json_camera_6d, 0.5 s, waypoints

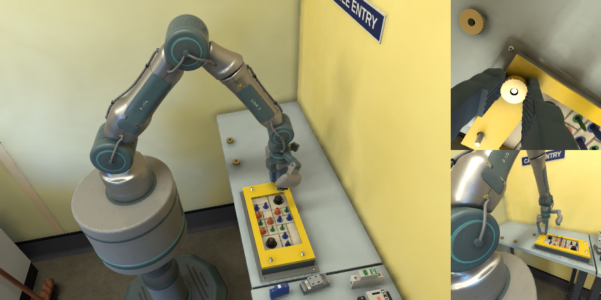R 190 121 1204, 11 74 67, 41 57 -71, 26. Base. Camera 973, -11 -74 -67
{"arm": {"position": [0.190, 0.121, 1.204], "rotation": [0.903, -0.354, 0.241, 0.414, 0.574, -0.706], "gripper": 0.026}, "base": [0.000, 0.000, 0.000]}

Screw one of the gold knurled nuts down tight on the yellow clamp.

{"arm": {"position": [0.188, 0.121, 1.204], "rotation": [0.944, -0.289, 0.160, 0.311, 0.614, -0.726], "gripper": 0.000}, "base": [0.000, 0.000, 0.000]}
